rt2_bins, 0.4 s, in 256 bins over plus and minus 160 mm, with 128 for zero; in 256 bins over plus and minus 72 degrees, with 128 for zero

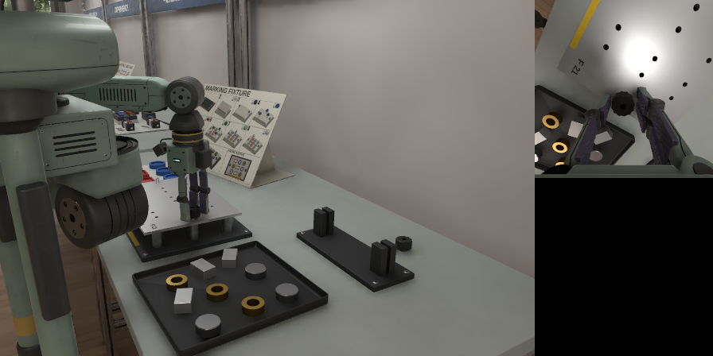R 446 103 940, 0 0 -100, 90 44 0, 40. Base. Camera 9 -705 1305, 59 74 -31, 78 -63 0

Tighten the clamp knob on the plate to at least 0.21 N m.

0 128 128 128 128 128 128 215 128 128 128
